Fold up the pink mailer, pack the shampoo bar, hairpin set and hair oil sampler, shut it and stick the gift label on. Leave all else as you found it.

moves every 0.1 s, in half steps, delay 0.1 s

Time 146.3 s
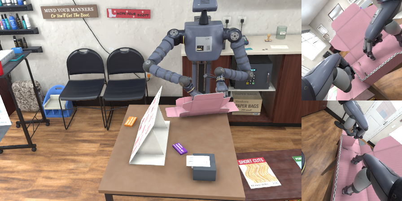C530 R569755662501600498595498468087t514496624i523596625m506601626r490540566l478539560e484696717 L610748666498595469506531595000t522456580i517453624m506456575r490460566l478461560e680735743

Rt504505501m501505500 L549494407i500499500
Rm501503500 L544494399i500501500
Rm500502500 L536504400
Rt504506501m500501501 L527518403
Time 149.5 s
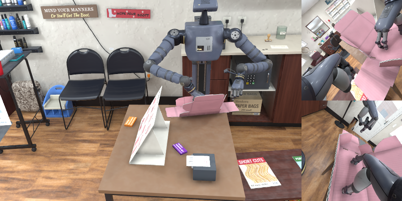C530 R570755662500600499595499468084t515497624i523595625m506598624r490541558l479541553e485696716 L627740658490598480545522586000t521456580i517452625m507456575r490460566l478461560e707712734

Rt501503501r500500502l500499502
Ri500501500r500499503l501499503
Rt500502500r500499503
Rt501507501i500499500m500497501
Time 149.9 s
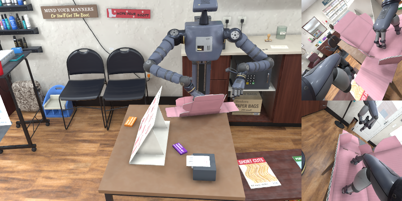C530 R570755662501600499595499468083t515497625i523595626m506597625r490541560l479540555e485696716 L627739658490598481546521586000t521456580i517452625m507456575r490460566l478461560e707712734

Rt501510501i500497500m500496501r500501499l500500499 L500504496
Rt501507501i500499500m500498501r500501498l500500498 L499506494
Rt501505501
Rt501504500i500501500m500499500
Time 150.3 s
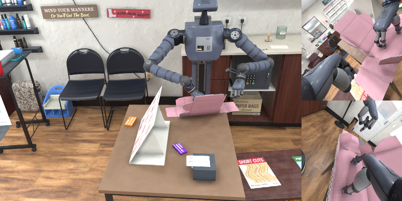C530 R570755662500600499595499468084t515497624i523594626m506597625r490542559l479540554e485696716 L627740657490598481546521586000t521456580i517452625m507456575r490460566l478461560e707712734

Rt500503500r500500501l500500501
Rm500500501r500499502l500500502
Rt500502501r500499503l500500503
R496522504i500501500r500499503l501499502
R496518504t501501501l501499502
R500516504502506502500t501501500r500500502
